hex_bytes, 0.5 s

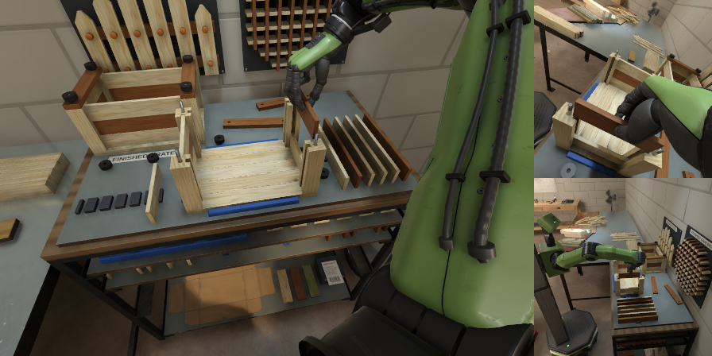R 86 301 511, 0 99 -17, -98 -3 -17, 5, tips 14 37 124, 24 57 125, 6 57 125, -10 43 56. Base. Head -35 47. Camera 1356, 0 73 68, 100 0 0

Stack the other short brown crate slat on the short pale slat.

7EC80A854800800800FFF800800800800800800800800800800800800800800800800800
